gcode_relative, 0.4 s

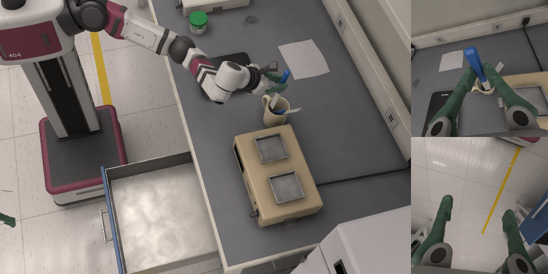R 562 -212 218, 0 0 -100, 0 100 0, 100. L 392 716 408, -7 84 -54, 100 9 2, 16. Camera 1093 244 1530, -45 16 -88, 26 96 4

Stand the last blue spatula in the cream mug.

T2 G91 G1 X-4.1 Y8.6 Z-0.7 A0.5 B1.2 C0.5 S0.2
